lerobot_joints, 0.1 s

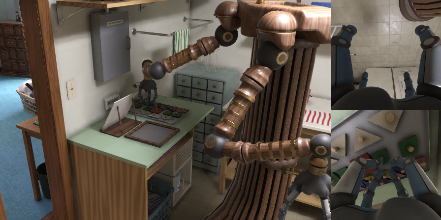R joints 15 60 93 79 -61 -82 15, 430 -792 61, 0 0 -100, -38 -93 0, 30, tips 0 -25 179, 25 0 179, 0 25 179, -25 0 179. L joints 10 38 103 130 -41 -113 -45, 80 621 137, 0 0 -100, 0 -100 0, 195, tips 0 110 179, 110 0 179, 0 -110 179, -110 0 179. Torso joints 565. Base. Camera 823 1430 959, -21 -89 -39, -97 23 1
{"right_j1.pos": 15.3, "right_j2.pos": 60.4, "right_j3.pos": 92.9, "right_j4.pos": 79.1, "right_j5.pos": -61.0, "right_j6.pos": -82.0, "right_j7.pos": 14.9, "right_grip.pos": 15, "right_thumb_x.pos": 0.0, "right_thumb_y.pos": -25.1, "right_thumb_z.pos": 178.9, "right_index_x.pos": 24.6, "right_index_y.pos": 0.0, "right_index_z.pos": 178.8, "right_middle_x.pos": 0.0, "right_middle_y.pos": 24.6, "right_middle_z.pos": 178.8, "right_ring_x.pos": -24.6, "right_ring_y.pos": 0.0, "right_ring_z.pos": 178.8, "left_j1.pos": 10.0, "left_j2.pos": 37.9, "left_j3.pos": 103.1, "left_j4.pos": 129.5, "left_j5.pos": -40.7, "left_j6.pos": -113.3, "left_j7.pos": -45.2, "left_grip.pos": 100, "left_thumb_x.pos": 0.0, "left_thumb_y.pos": 109.7, "left_thumb_z.pos": 178.9, "left_index_x.pos": 109.8, "left_index_y.pos": 0.0, "left_index_z.pos": 178.8, "left_middle_x.pos": 0.0, "left_middle_y.pos": -109.8, "left_middle_z.pos": 178.8, "left_ring_x.pos": -109.8, "left_ring_y.pos": 0.0, "left_ring_z.pos": 178.8, "t1.pos": 564.7, "forward.pos": 0.0, "left.pos": 0.0, "turn_left.pos": 0.0}

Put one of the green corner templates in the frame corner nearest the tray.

{"right_j1.pos": 13.5, "right_j2.pos": 59.1, "right_j3.pos": 92.1, "right_j4.pos": 80.6, "right_j5.pos": -59.5, "right_j6.pos": -83.3, "right_j7.pos": 2.6, "right_grip.pos": 16, "right_thumb_x.pos": 0.0, "right_thumb_y.pos": -25.1, "right_thumb_z.pos": 178.9, "right_index_x.pos": 25.3, "right_index_y.pos": 0.0, "right_index_z.pos": 178.5, "right_middle_x.pos": 0.0, "right_middle_y.pos": 25.3, "right_middle_z.pos": 178.5, "right_ring_x.pos": -25.3, "right_ring_y.pos": 0.0, "right_ring_z.pos": 178.5, "left_j1.pos": 10.0, "left_j2.pos": 37.9, "left_j3.pos": 103.0, "left_j4.pos": 129.6, "left_j5.pos": -40.8, "left_j6.pos": -113.4, "left_j7.pos": -45.2, "left_grip.pos": 100, "left_thumb_x.pos": 0.0, "left_thumb_y.pos": 109.7, "left_thumb_z.pos": 178.9, "left_index_x.pos": 109.8, "left_index_y.pos": 0.0, "left_index_z.pos": 178.8, "left_middle_x.pos": 0.0, "left_middle_y.pos": -109.8, "left_middle_z.pos": 178.8, "left_ring_x.pos": -109.8, "left_ring_y.pos": 0.0, "left_ring_z.pos": 178.8, "t1.pos": 564.1, "forward.pos": 0.0, "left.pos": 0.0, "turn_left.pos": 0.0}
